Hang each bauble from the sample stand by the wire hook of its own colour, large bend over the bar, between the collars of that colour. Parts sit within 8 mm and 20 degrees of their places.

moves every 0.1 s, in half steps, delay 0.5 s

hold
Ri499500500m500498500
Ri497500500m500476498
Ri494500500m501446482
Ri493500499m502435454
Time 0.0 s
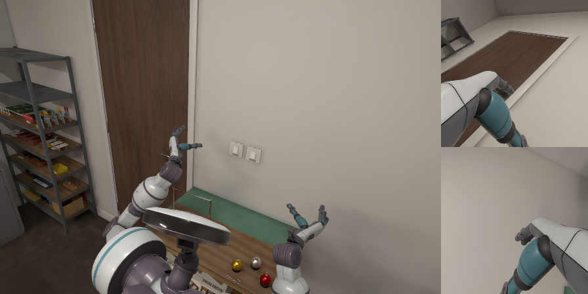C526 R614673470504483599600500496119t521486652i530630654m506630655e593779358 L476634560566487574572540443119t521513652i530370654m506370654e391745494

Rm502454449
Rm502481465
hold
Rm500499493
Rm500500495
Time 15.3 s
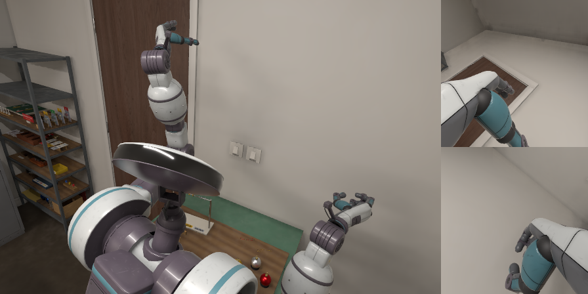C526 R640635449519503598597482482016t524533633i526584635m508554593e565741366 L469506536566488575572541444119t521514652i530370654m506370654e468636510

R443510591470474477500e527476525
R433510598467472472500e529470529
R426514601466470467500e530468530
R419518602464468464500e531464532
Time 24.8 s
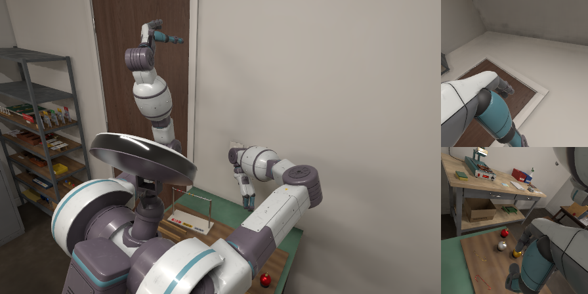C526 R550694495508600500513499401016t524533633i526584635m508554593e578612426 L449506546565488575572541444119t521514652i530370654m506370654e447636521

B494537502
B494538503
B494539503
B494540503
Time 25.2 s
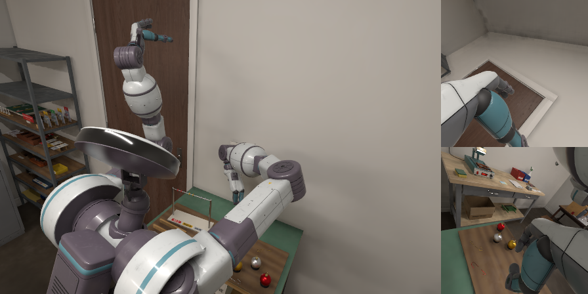C526 R538694502508600500514499401016t524533633i526584635m508554593e566612433 L436506553564488576573541445119t521514652i530370654m506370654e434636527

B494541502
B494541502
B494542502
B493542503
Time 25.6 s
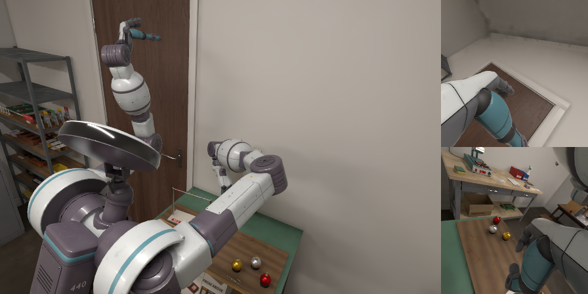C526 R525694509508600500514499401016t524533633i526584635m508554593e555612439 L423506559564488576573541445119t521514652i530370654m506370654e422636533

B493542503
B494542503
B494542503
B494542503
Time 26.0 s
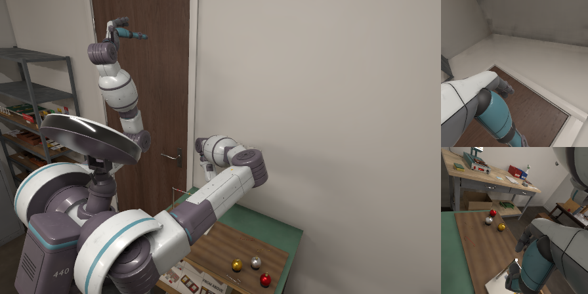C526 R507694519508600500515499401016t524533633i526584635m508554593e535612451 L404506568563488576573541446119t521514652i530370654m506370654e402636543

B493541502
B494541502
B494540502
B494539503
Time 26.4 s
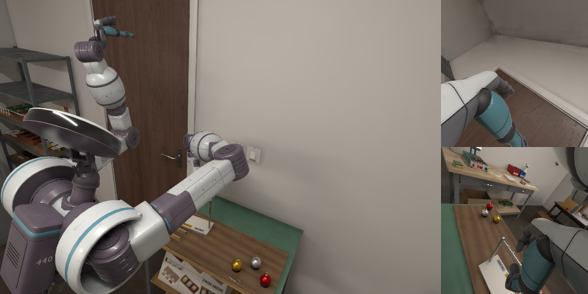C526 R492694527508600500516499401016t524533633i526584635m508554593e523612458 L389506575563488577574541446119t521514652i530370654m506370654e389636549

B494538503
B494537503
B494536502
B495535502
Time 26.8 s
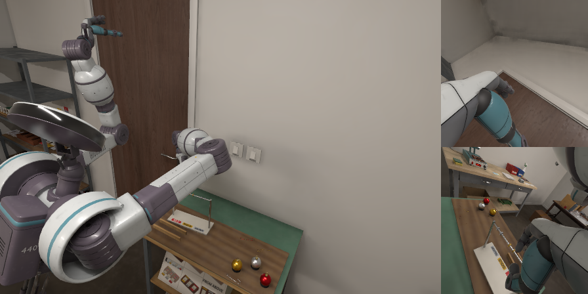C526 R475694536508600500516499401016t524533633i526584635m508554593e507612467 L372506584562488577574541447119t521514652i530370654m506370654e372636557

B495534502
B495533502
B495531502
B496529502
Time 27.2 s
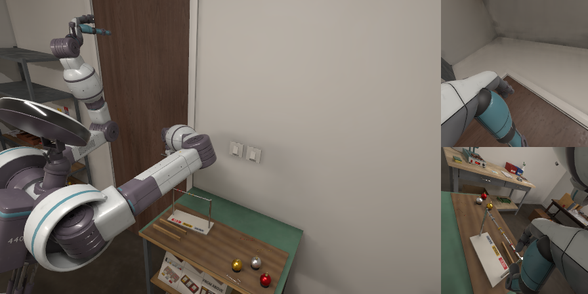C526 R457694545508600500517499402016t524533633i526584635m508554593e488612477 L354506592561488578575541448119t521514652i530370654m506370654e353636566

B496527502
B496525501
B496523501
B497521501
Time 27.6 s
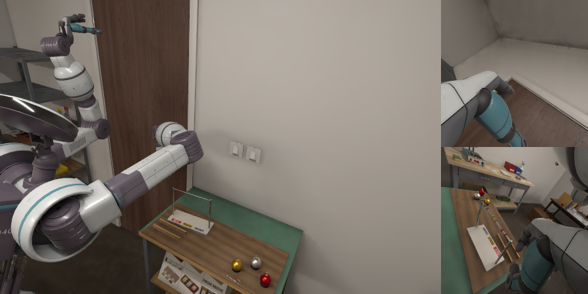C526 R444694552508600500518499402016t524533633i526584635m508554593e475612484 L340506598561488578575541448119t521514652i530370654m506370654e339636572

B497519502
B498517501
B498515501
B498512501
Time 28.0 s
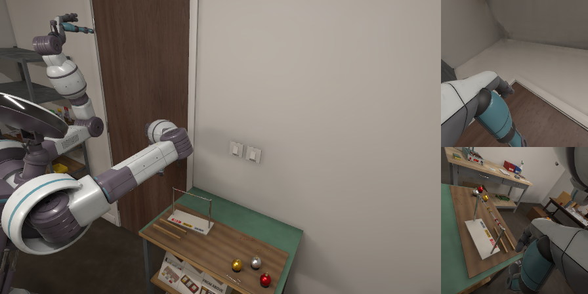C526 R434694556508600500518499402016t524533633i526584635m508554593e467612488 L330506602561488579575541448119t521514652i530370654m506370654e331636576

B498510501
B499508500
B499505500
B500503500
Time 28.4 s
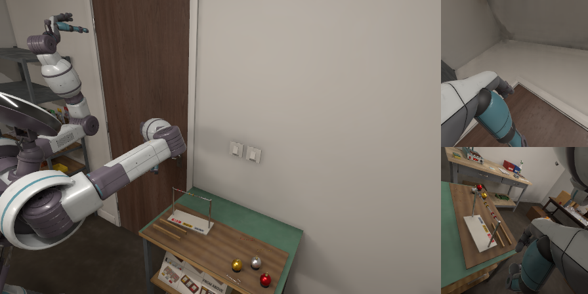C526 R425694561508600500519499402016t524533633i526584635m508554593e458612493 L321506606560488579575541449119t521514652i530370654m506370654e322636580

hold
hold
hold
hold
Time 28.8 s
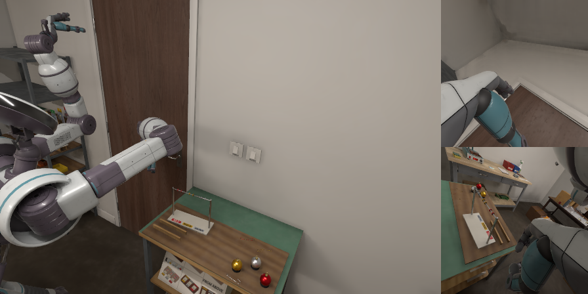C526 R422694563508600501519499402016t524533633i526584635m508554593e455612495 L317506608560488579575541449119t521514652i530370654m506370654e318636582

hold
hold
hold
hold
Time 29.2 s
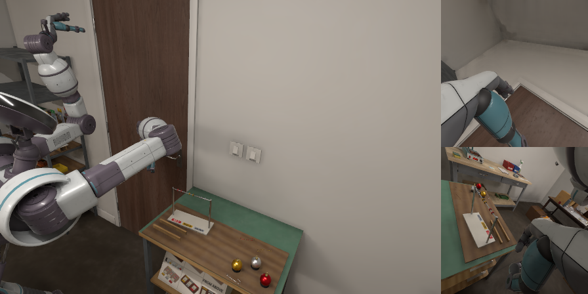C526 R421694563508600501519499402016t524533633i526584635m508554593e455612495 L317506608560488579575541449119t521514652i530370654m506370654e318636582

hold
R503498501
R508494504504504499500
R518488509508510497500e514504488
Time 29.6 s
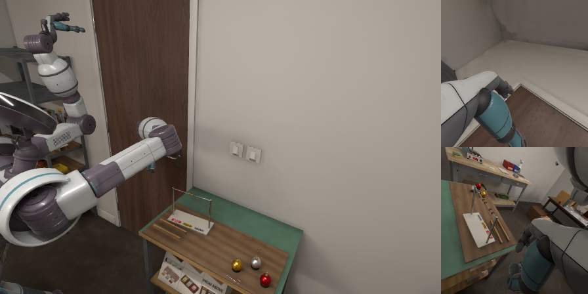C526 R421694563508600501519499402016t524533633i526584635m508554593e455612495 L317506608560488579575541449119t521514652i530370654m506370654e318636582

R532480512511514498500e522510483
R543474514515520497500e528506477
R558466519518526495500e532506472
R570462518522532493500e539512464
R585454515524538493500e546516457
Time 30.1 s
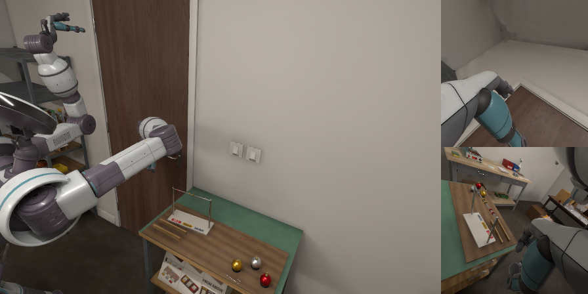C526 R423692564509600503516502401016t524533633i526584635m508554593e456612494 L317506608560488579575541449119t521514652i530370654m506370654e318636582

R599448511527544494500e550514449
R614440505529548493500e552510441
R630436497530554492500e555516434
R643434486530560492500e556522429
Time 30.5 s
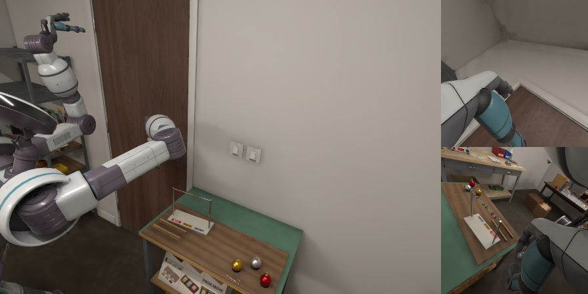C526 R433687567513599511501511401016t524533633i526584635m508554593e461613490 L317506608560488579575541449119t521514652i530370654m506370654e318636582

R654434471529564493500e554518423
R663432456529568493500e553520418
R671430438529572493500e552520412
R674438422527576494500e548522410
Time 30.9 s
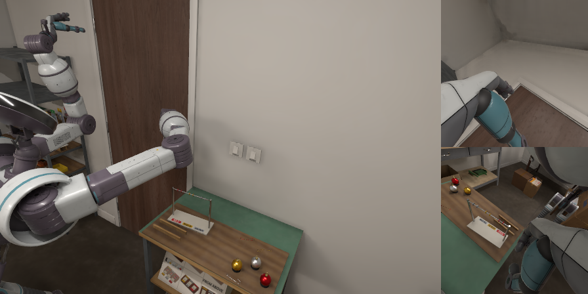C526 R455675570524594524470531410016t524533633i526584635m508554593e471616480 L317506608560488579575541449119t521514652i530370654m506370654e318636582

R674434407525576495500e542514409
R670442391524576496500e539518404
R664448378522576497500e535518404
R654450367521576498500e529514403
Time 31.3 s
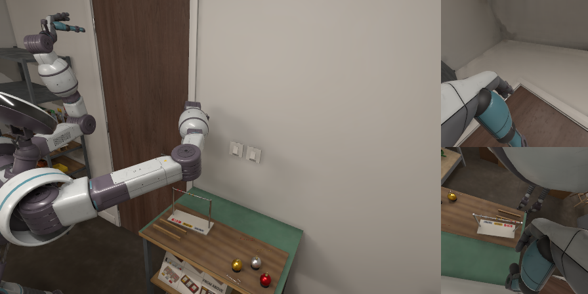C526 R493659562544586526432550447016t524533633i526584635m508554593e485622460 L317506608560488579575541449119t521514652i530370654m506370654e318636582

R641456362521572498500e526512406
R627462359519568499500e521516413
R615464360517564500500e515514418
R599470364516560502500e512510425
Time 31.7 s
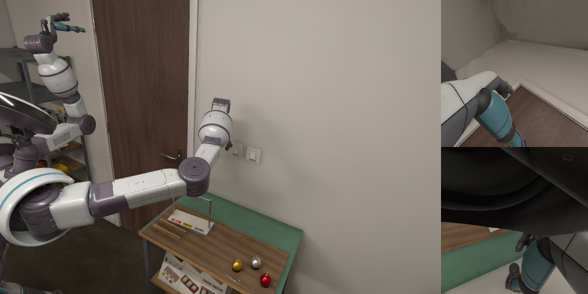C526 R530646539556582511418557500016t524533633i526584635m508554593e493625441 L317506608560488579575541449119t521514652i530370654m506370654e318636582

R584478371513554501500e509510431
R570480385510548501500e504508437
R556484400510540501500e504508449
R544486418507532500500e501502456
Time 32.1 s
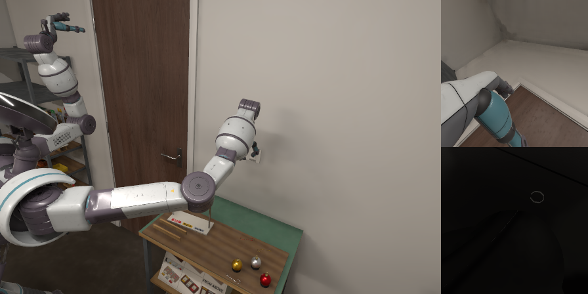C526 R555638513557582495427553543016t524533633i526584635m508554593e497627426 L317506608560488579575541449119t521514652i530370654m506370654e318636582

R531490436504526499500e501500466
R520494455503518501500e499504477
R510496476503510501500
R504500492
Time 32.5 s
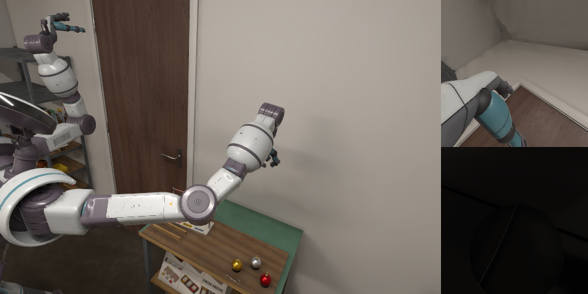C526 R573633484550585482450546574016t524533633i526584635m508554593e499630409 L317506608560488579575541449119t521514652i530370654m506370654e318636582

hold
hold
hold
hold
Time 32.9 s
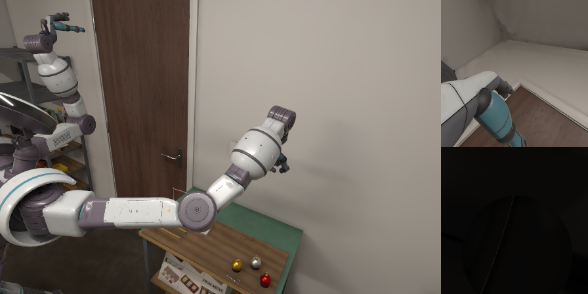C526 R578631473547586477461543582016t524533633i526584635m508554593e499630404 L317506608560488579575541449119t521514652i530370654m506370654e318636582

hold
R498502501498502501500
R498508504498506501500
R499512506499510503500
R498516504499514506500
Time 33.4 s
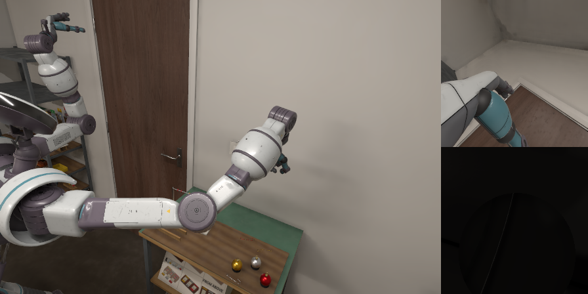C526 R578631473547585477461543582016t524533633i526584635m508554593e499630404 L317506608560488579575541449119t521514652i530370654m506370654e318636582

R496518505497516507500
R496522508497520507500
R495526511497522507500e501502504
R493530512497526507500e501500502
R492532510497530509500
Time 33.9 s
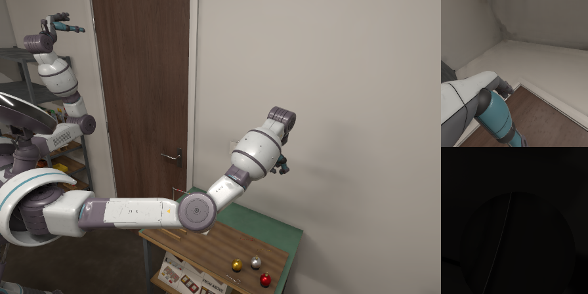C526 R578633474545586475464543583016t524533633i526584635m508554593e499631404 L317506608560488579575541449119t521514652i530370654m506370654e318636582

R491534511497532509500
R492538513497534509500
R491542516496538508500e501508509
R490544517496540508500e501508509
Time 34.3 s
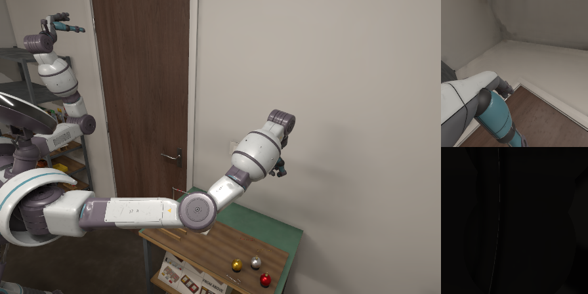C526 R576638475535587466476543587016t524533633i526584635m508554593e499631406 L317506608560488579575541449119t521514652i530370654m506370654e318636582

R490546517496544508500e502512513
R491548518496546508500e501508512
R491552518493548507500
R490552521493550504500
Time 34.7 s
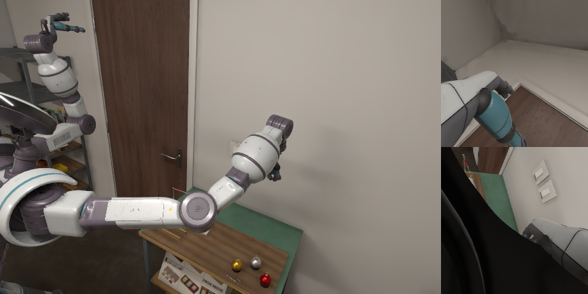C526 R574645477522588458492545589016t524533633i526584635m508554593e499633408 L317506608560488579575541449119t521514652i530370654m506370654e318636582

R490556521493552504500e499516513
R492558520492552503500e499512513
R492558520494554502500e499512510
R493560522493556500500e497518514
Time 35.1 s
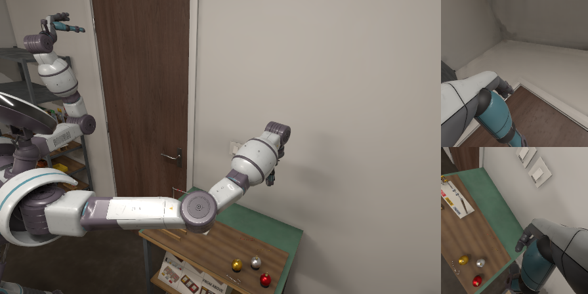C526 R571654480502587450517549586016t524533633i526584635m508554593e499635410 L317506608560488579575541449119t521514652i530370654m506370654e318636582

R495562521492556498500e498516516
R496564522492556496500e499516513
R498566518491558494500e498518511
R500566517492558491500e499518513
